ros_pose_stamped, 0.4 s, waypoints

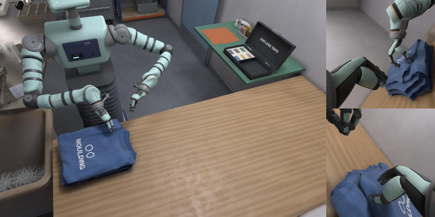R 522 43 102, 21 6 -98, 94 26 22, 37, tips 13 14 105, 18 64 105, 3 64 105. L 480 179 146, 45 -45 -77, -54 54 -64, 0, tips 12 -35 103, 19 -41 105, 3 -40 105. Base. Camera 1205 66 985, -61 25 -75, 35 94 3
right_pose: {position: {x: 0.5217, y: 0.0432, z: 0.1016}, orientation: {x: 0.601, y: 0.792, z: 0.086, w: 0.067}}
right_gripper: {position: 0.0374}
right_thumb: {thumb_x: 0.0130, thumb_y: 0.0141, thumb_z: 0.1046}
right_index: {index_x: 0.0179, index_y: 0.0641, index_z: 0.1052}
right_middle: {middle_x: 0.0032, middle_y: 0.0640, middle_z: 0.1053}
left_pose: {position: {x: 0.4802, y: 0.1792, z: 0.1458}, orientation: {x: -0.361, y: 0.868, z: -0.314, w: 0.131}}
left_gripper: {position: 0.0000}
left_thumb: {thumb_x: 0.0116, thumb_y: -0.0354, thumb_z: 0.1029}
left_index: {index_x: 0.0190, index_y: -0.0410, index_z: 0.1052}
left_middle: {middle_x: 0.0033, middle_y: -0.0401, middle_z: 0.1047}
base: {forward: 0.0000, left: 0.0000, turn_left: 0.000}

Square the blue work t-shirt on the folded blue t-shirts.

right_pose: {position: {x: 0.5224, y: 0.0414, z: 0.0941}, orientation: {x: 0.604, y: 0.794, z: 0.048, w: 0.038}}
right_thumb: {thumb_x: 0.0131, thumb_y: 0.0141, thumb_z: 0.1047}
right_index: {index_x: 0.0177, index_y: 0.0644, index_z: 0.1052}
right_middle: {middle_x: 0.0032, middle_y: 0.0641, middle_z: 0.1052}
left_pose: {position: {x: 0.4802, y: 0.1785, z: 0.1461}, orientation: {x: -0.361, y: 0.868, z: -0.314, w: 0.131}}
left_thumb: {thumb_x: 0.0118, thumb_y: -0.0360, thumb_z: 0.1023}
left_index: {index_x: 0.0188, index_y: -0.0406, index_z: 0.1054}
left_middle: {middle_x: 0.0033, middle_y: -0.0399, middle_z: 0.1046}
base: {forward: 0.0001, left: 0.0000, turn_left: 0.000}
